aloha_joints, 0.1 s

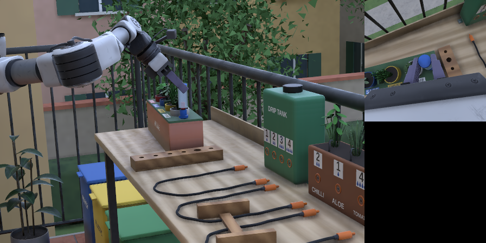R joints 58 96 -78 124 -117 83 73, 773 22 195, 66 -5 -75, -8 -100 -1, 26. Torso joints 642. Base. Camera 341 -1628 467, 24 95 -21, 96 -26 -5
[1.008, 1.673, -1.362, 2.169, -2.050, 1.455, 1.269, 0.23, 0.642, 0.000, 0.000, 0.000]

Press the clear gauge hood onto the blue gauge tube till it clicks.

[1.015, 1.666, -1.372, 2.177, -2.060, 1.450, 1.272, 0.16, 0.642, 0.000, 0.000, 0.000]
